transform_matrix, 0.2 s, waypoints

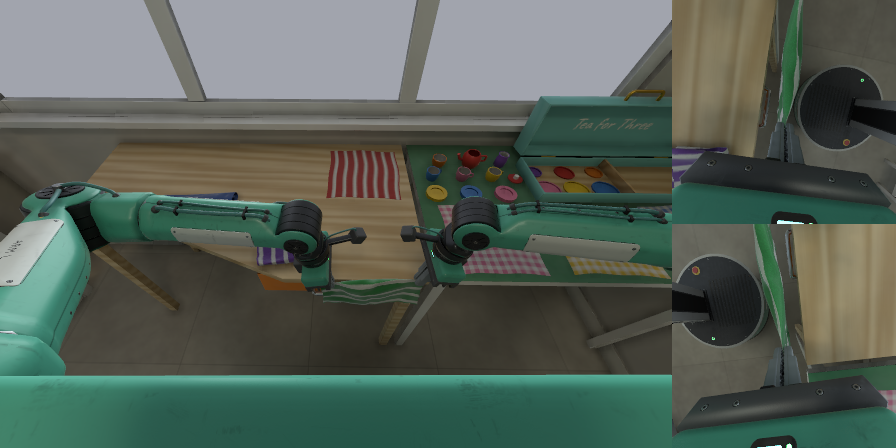R 408 -195 831, -1 20 -98, 100 3 0, 3. L 401 15 832, -1 -22 -98, -100 1 0, 2. Base. Head 0 52. Camera 130 -1 1395, 61 0 -79, 0 -100 0
right matrix: -0.026 1.000 -0.009 0.408 0.979 0.028 0.200 -0.195 0.201 -0.004 -0.980 0.831; gripper: 0.003
left matrix: -0.012 -1.000 -0.006 0.401 -0.976 0.013 -0.215 0.015 0.215 0.003 -0.977 0.832; gripper: 0.002
base: 0.000 0.000 0.000
head: -0.002 0.907

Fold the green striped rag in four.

right matrix: -0.026 1.000 -0.009 0.417 0.979 0.027 0.200 -0.196 0.201 -0.003 -0.980 0.825; gripper: 0.004
left matrix: -0.012 -1.000 -0.006 0.410 -0.977 0.013 -0.215 0.015 0.215 0.003 -0.977 0.826; gripper: 0.000
